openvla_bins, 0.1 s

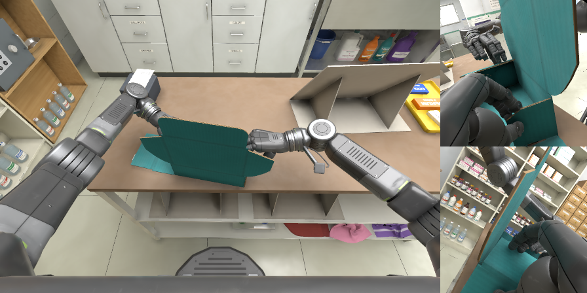R 65 44 610, -61 53 58, -79 -39 -47, 62, tips 18 10 125, 23 84 126, 6 89 125, -10 40 63, -21 39 57. L -132 18 668, 27 89 37, -89 8 46, 0, tips 15 -41 123, 25 -54 125, 6 -53 124, -10 -43 56, -22 -42 51. Base. Head 0 55. Camera 1453, 0 -57 -82

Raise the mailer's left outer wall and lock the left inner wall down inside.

128 130 130 128 137 122 136 128 129 128 128 127 128 128 127 128 128 128 128 128 128 128 128 128 128 128 128 128 0 129 128 128 128 128 128 128 128 128 128 128 128 128 128 128 128 128 128 128 128
